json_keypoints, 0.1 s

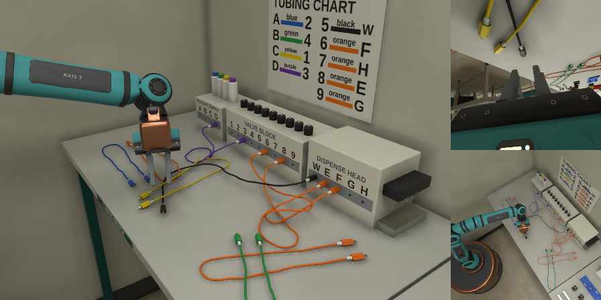R 643 -314 924, -33 -51 -79, 84 -53 0, 27. Camera 196 -1045 1384, 61 68 -42, 73 -68 -3
{"arm": {"points": [682.0, -251.8, 1019.6, 622.8, -301.0, 924.5, 662.9, -326.3, 924.5]}}

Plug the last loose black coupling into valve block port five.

{"arm": {"points": [679.8, -252.9, 1007.1, 620.1, -301.5, 912.0, 659.9, -327.1, 911.9]}}
